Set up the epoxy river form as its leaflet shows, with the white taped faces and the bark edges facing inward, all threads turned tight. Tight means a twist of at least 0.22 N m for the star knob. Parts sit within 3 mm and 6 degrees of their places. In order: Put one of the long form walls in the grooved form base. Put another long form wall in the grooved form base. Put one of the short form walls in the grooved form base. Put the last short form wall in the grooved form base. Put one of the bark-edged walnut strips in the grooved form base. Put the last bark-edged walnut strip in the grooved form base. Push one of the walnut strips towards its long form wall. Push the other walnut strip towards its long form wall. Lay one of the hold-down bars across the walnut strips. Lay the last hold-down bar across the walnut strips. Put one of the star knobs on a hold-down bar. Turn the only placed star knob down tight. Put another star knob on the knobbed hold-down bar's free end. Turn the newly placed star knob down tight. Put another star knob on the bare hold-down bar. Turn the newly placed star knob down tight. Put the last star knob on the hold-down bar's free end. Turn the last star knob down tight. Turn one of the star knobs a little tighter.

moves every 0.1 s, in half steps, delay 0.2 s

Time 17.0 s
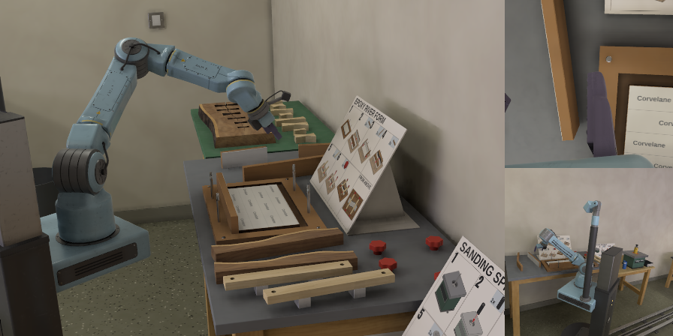C518 R515639740555582518533499405072e409575738

hold
R500500500500500500500
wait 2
R507510507500500500460e507514507
R517524517500500500460e515526511
R529544531500500500462e529540516
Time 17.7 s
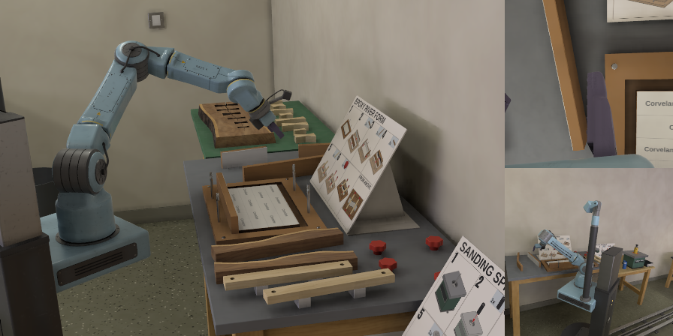C518 R516639741556581517530499405071e409578740

R539556541e538552520
R542564546e542558517
R540562543e541558513
R531554530e531548510
R521546519e525538507
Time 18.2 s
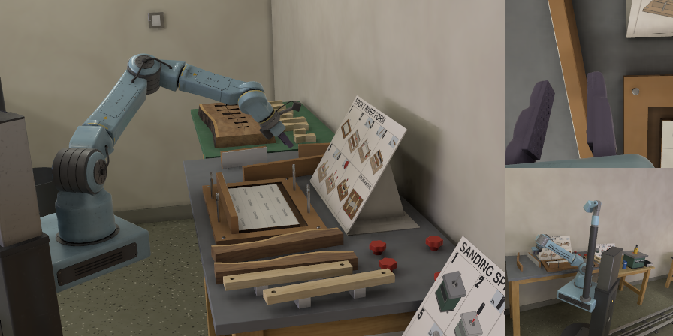C518 R525653751556581517530499405030e419592744

R515540511e518530505
R511542509e515528504
R511536505e514522502
R510526503500498500500e511520502
R504516502
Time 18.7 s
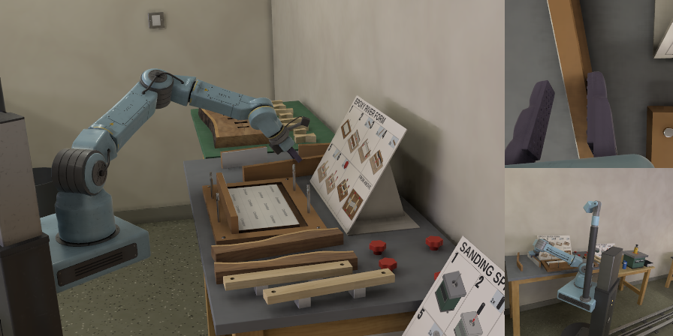C518 R530666756556581517530499405030e424600746

hold
hold
R500500500500500500470
hold
hold
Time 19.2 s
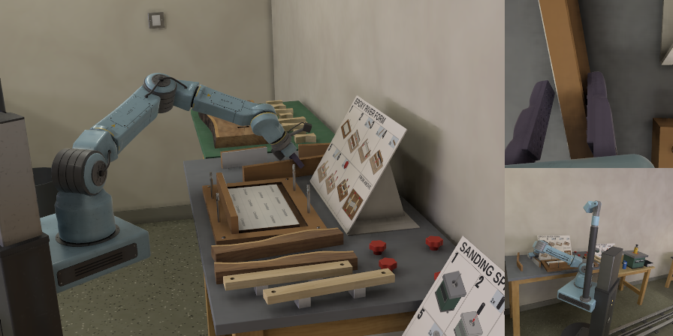C518 R531669756556581518531499405030e425602746

hold
R500500500
hold
hold
hold
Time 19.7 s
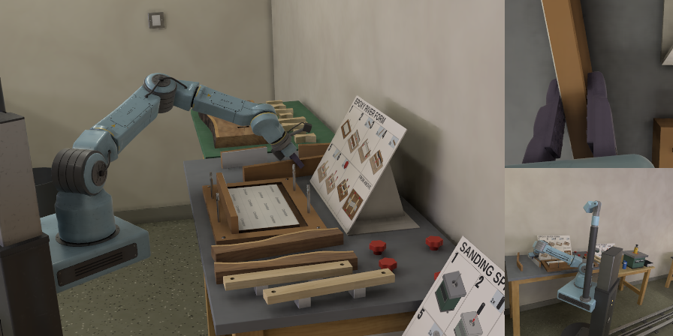C518 R531669756556581518531499405017e425602746

R500482500
R500462500
R500430500
R499406498
R498392490502494499500
R497400478500486500500
